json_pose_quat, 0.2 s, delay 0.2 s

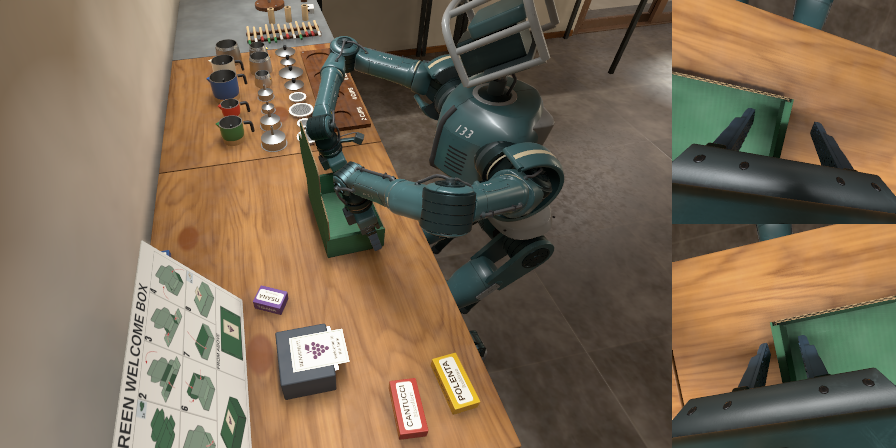R 360 -135 825, -35 -3 -94, -6 100 -1, 40. L 350 112 842, -28 -1 -96, -4 100 0, 79. Base. Camera 574 838 1685, -12 -67 -73, -98 20 -2
{"right": {"position": [0.360, -0.135, 0.825], "rotation": [0.178, 0.029, -0.984, 0.010], "gripper": 0.040}, "left": {"position": [0.350, 0.112, 0.842], "rotation": [0.141, 0.022, -0.990, 0.002], "gripper": 0.079}, "base": [0.000, 0.000, 0.000]}

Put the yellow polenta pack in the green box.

{"right": {"position": [0.375, -0.159, 0.903], "rotation": [0.012, 0.025, -1.000, 0.002]}, "left": {"position": [0.353, 0.153, 0.902], "rotation": [0.002, -0.057, -0.998, -0.002]}}
